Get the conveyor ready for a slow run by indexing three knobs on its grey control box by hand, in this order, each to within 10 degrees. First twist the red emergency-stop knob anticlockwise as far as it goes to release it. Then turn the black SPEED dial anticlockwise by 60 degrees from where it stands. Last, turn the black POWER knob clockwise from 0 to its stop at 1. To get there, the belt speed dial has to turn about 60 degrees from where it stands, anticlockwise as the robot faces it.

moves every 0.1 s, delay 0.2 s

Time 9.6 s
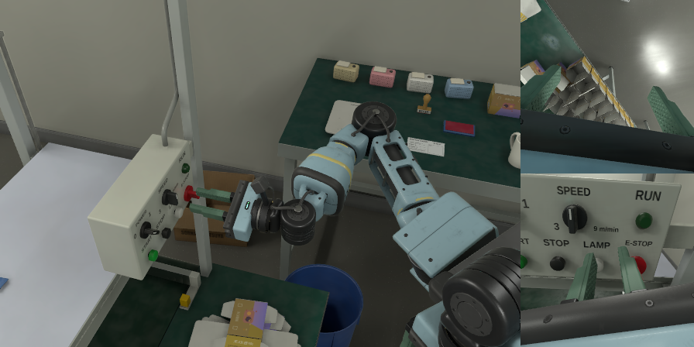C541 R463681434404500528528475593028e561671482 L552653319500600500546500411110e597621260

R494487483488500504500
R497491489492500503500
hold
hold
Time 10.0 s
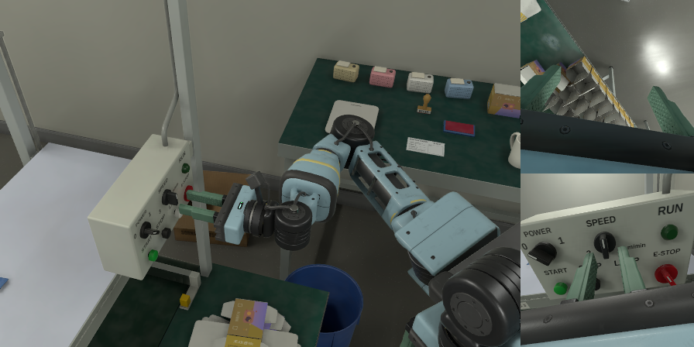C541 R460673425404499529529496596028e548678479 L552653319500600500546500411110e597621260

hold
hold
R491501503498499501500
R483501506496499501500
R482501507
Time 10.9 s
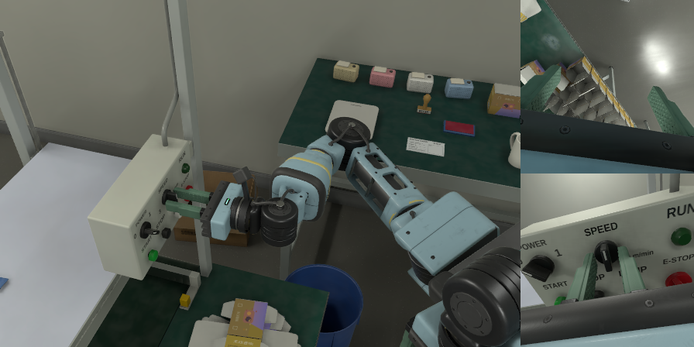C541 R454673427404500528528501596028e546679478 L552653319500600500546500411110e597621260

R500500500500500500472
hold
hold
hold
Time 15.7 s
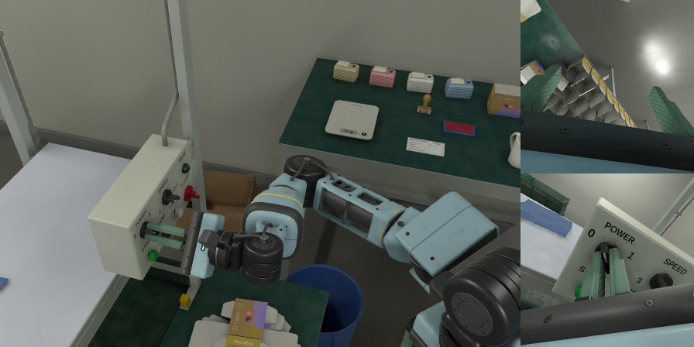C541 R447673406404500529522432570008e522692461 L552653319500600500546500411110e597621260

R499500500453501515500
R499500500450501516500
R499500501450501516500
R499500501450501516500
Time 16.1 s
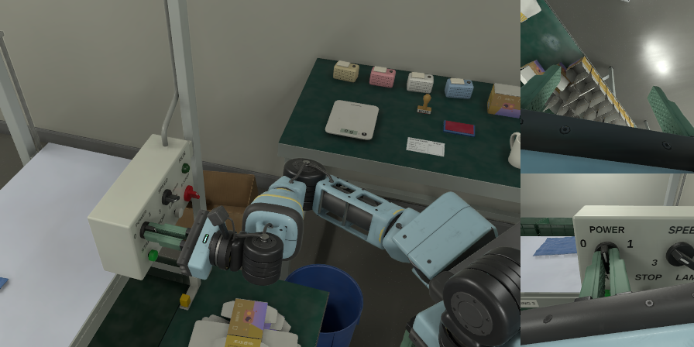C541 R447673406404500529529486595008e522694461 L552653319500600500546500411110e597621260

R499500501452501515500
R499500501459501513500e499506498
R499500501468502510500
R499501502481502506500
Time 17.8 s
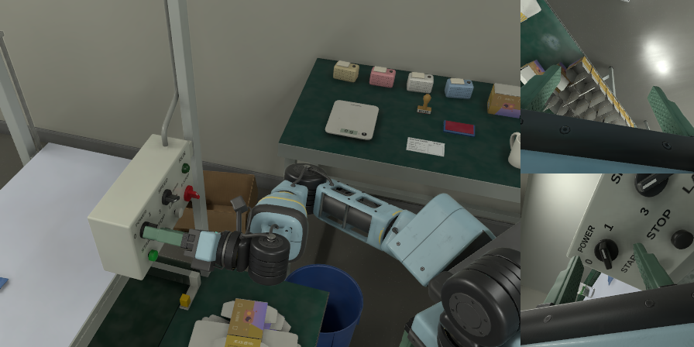C541 R451673405403498525515575565071e524697462 L552653319500600500546500411110e597621260

R525501492499511496500
R512501494499511496500
hold
R501500501
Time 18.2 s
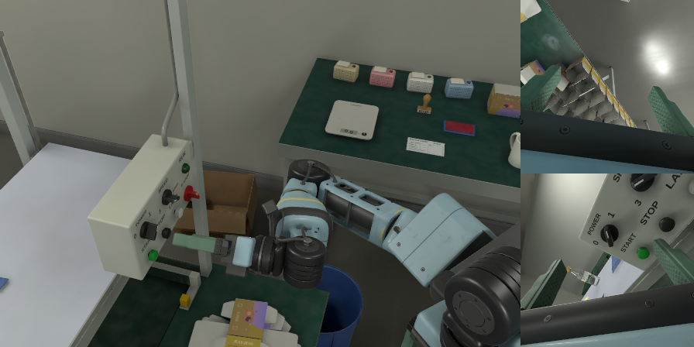C541 R465673401403498524514575565110e522698461 L552653319500600500546500411110e597621260

hold
hold
hold
hold
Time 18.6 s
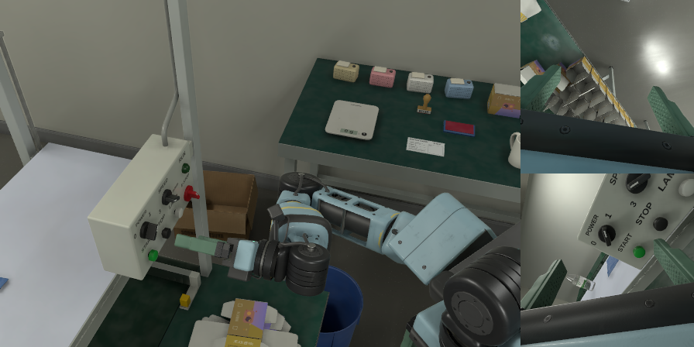C541 R466673401404499528518575564110e519701457 L552653319500600500546500411110e597621260

hold
hold
R500500500
hold
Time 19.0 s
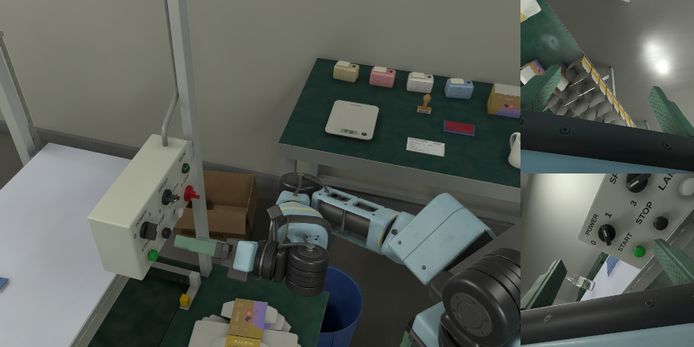C541 R465673401404499528518575564110e519701457 L552653319500600500546500411110e597621260

hold
hold
hold
hold
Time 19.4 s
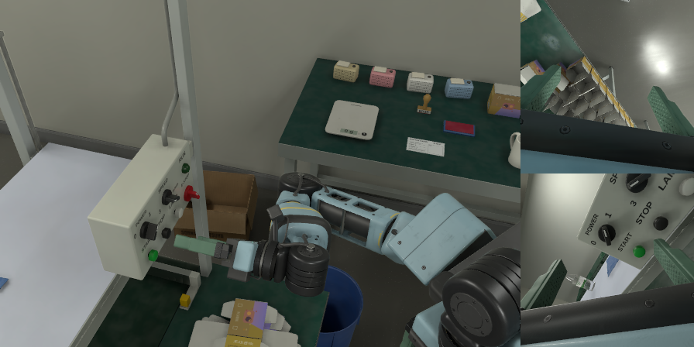C541 R465673401404499528518575564110e519701457 L552653319500600500546500411110e597621260

hold
hold
hold
hold
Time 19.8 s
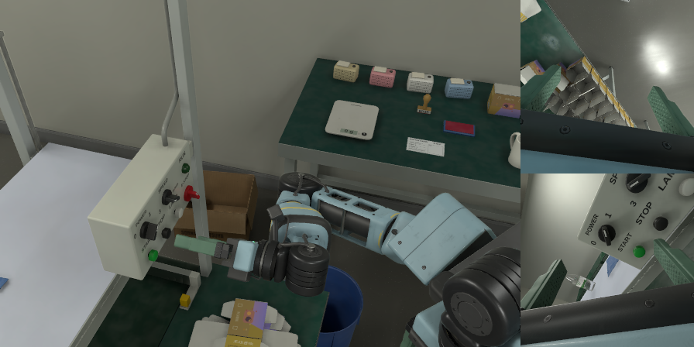C541 R465673401404499528518575564110e519701457 L552653319500600500546500411110e597621260

done
